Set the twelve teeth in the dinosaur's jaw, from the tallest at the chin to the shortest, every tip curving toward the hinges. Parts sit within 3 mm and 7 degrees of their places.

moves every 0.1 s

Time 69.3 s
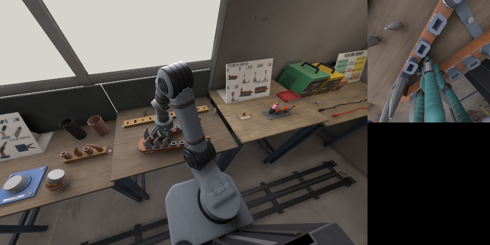C549 R473673361500600500599500515025e494551333

hold
hold
hold
hold
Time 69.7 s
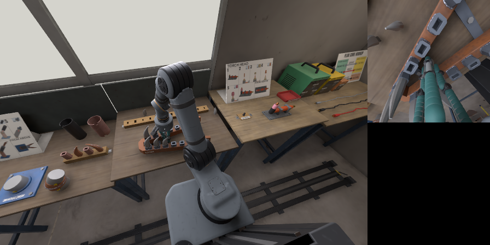C549 R473673361500600500599500515024e494551333

hold
hold
R500490500
R500481500500502500500
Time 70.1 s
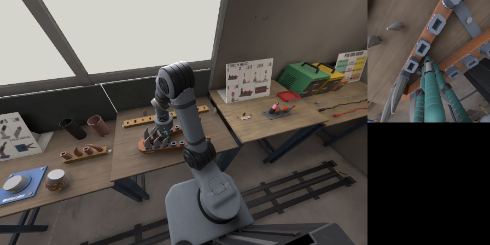C549 R473670361500600500599500514024e495550332

R499475501500512500500
R498473502500524500500
R498475503500531500500
R498479503500534500500
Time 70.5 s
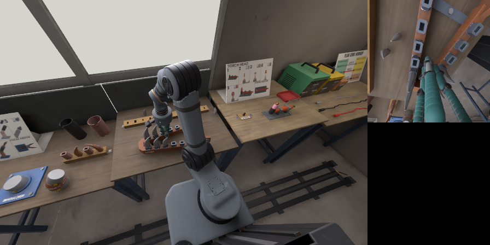C549 R473659362500600500597500477024e498547326

R497482503500534500500
R497483504500534500500
R497484504500535500500
R497484504500535500500
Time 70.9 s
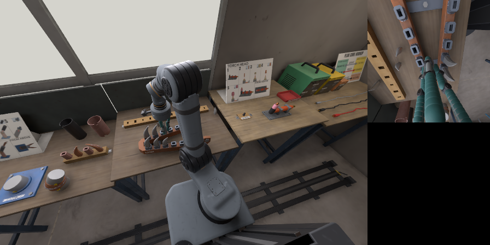C549 R471652363500600500572500430024e498545322

R497484504501534500500
R496485504501534500500
R496485504500534500500
R496485505500534500500
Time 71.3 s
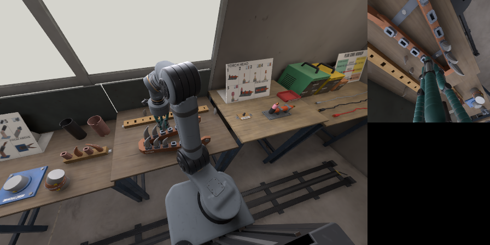C549 R470645365500600500527500404024e497545320

R496484506500534500500
R496484505500534500500
R495484506500534500500
R494486508501534500500
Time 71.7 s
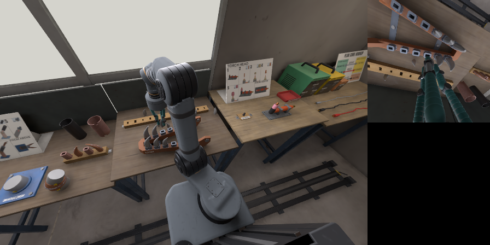C549 R468639367500600500482500402024e495545319

R493500509501532500500
R494516508500527500500
R496529505500516500500
R498534502
